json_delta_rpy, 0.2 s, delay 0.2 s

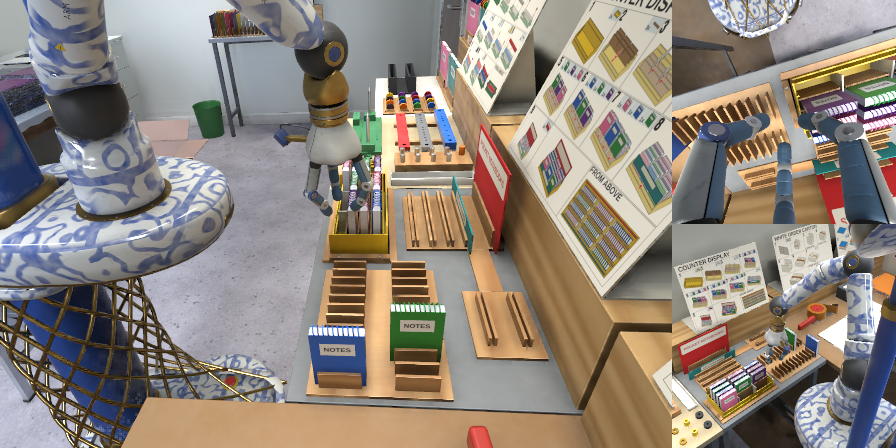R 443 0 141, 4 5 -100, 74 67 6, 37, tips 0 -27 147, 23 14 147, -23 14 147. Base. Camera 498 -624 507, -9 83 -55, 100 6 -6

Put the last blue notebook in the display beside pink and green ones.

{"arm": {"position": {"x": 1.8, "y": -54.9, "z": 0.2}, "rotation": {"roll": -0.3, "pitch": 0.4, "yaw": 10.0}}}
